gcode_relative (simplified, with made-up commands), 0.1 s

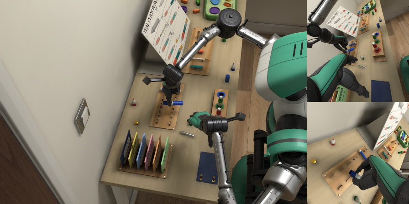R 558 -79 85, -9 28 -96, 31 -90 -29, 6, tips 15 31 124, 16 58 126, 7 45 63, -10 43 56, -22 42 51. L 389 86 136, 0 0 -100, -49 87 0, 96, tips 15 12 123, 21 -106 124, 4 -106 125, -13 -107 122, -28 -104 102. Base. Camera 352 859 1298, 18 -60 -78, -98 -21 -6

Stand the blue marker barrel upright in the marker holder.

T1 G91 G1 X-5.9 Y-3.8 Z2.8 A3.1 B-0.8 C2.9 S0.0
